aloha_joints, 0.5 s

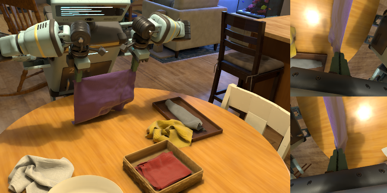R joints 146 35 -88 101 128 -107 -18, 424 -151 237, -31 0 -95, 95 0 -31, 2. L joints 144 28 -85 98 128 -106 -13, 422 105 237, -32 0 -95, -95 0 32, 2. Torso joints 293. Base. Camera 1450 -469 717, -75 47 -47, 51 86 5
[2.509, 0.487, -1.479, 1.708, 2.230, -1.857, -0.228, 0.02, 2.547, 0.614, -1.530, 1.762, 2.235, -1.863, -0.309, 0.02, 0.293, 0.000, 0.000, 0.000]

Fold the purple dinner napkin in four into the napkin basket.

[2.455, 0.456, -1.539, 1.606, 2.076, -1.811, -0.353, 0.03, 2.493, 0.577, -1.595, 1.660, 2.083, -1.804, -0.435, 0.03, 0.293, 0.000, 0.000, 0.000]
